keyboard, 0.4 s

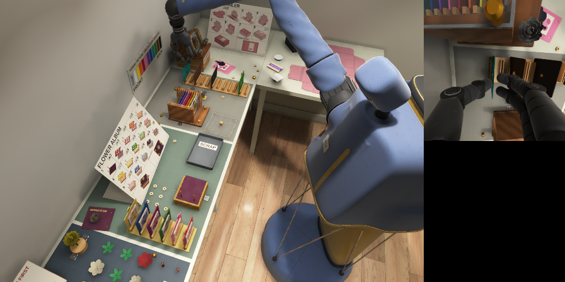R -144 1065 1426, 12 99 -3, 95 -12 -30, 8, tips 0 -16 176, 15 14 177, -15 14 178. Base. Camera 1204, 1 78 62, 100 -1 0

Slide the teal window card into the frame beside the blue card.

> f3
